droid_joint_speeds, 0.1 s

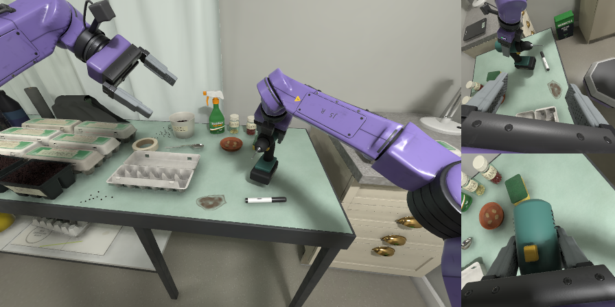R joints 116 12 82 62 56 98 44, 677 -61 190, 54 -7 -84, -36 -92 -16, 59. L joints 148 43 52 65 23 -108 120, 529 214 358, 9 -75 -65, -86 27 -43, 94. Torso joints 558. Camera 139 10 491, 81 9 -58, 11 -99 0

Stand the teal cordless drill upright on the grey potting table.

[-0.10, -0.14, 0.01, 0.02, -0.02, -0.09, 0.12, 0.47, 0.00, 0.00, 0.00, 0.00, 0.00, 0.00, 0.00, 0.00, 0.000]
